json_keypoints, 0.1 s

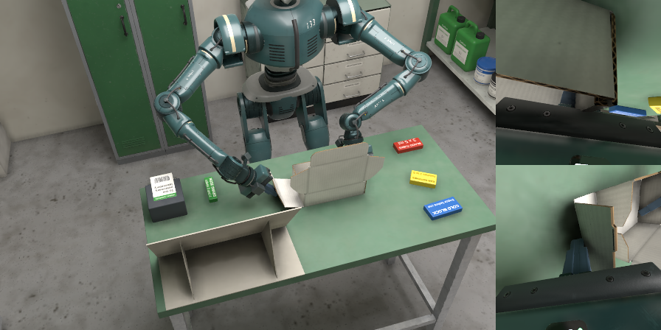R 467 -190 848, 3 66 -75, 3 75 66, 0. L 507 103 842, 58 -2 -82, 2 100 -1, 9. Base. Camera 1575 -505 2122, -70 15 -70, 26 96 -6
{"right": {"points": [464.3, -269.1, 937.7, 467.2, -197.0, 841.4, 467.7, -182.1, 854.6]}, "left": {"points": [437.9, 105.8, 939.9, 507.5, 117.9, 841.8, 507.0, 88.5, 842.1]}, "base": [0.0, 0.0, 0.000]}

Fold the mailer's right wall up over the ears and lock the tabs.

{"right": {"points": [465.6, -257.7, 947.8, 468.7, -186.9, 850.5, 469.2, -171.6, 863.7]}, "left": {"points": [437.7, 106.2, 925.5, 510.1, 117.9, 829.6, 509.9, 90.6, 829.9]}}
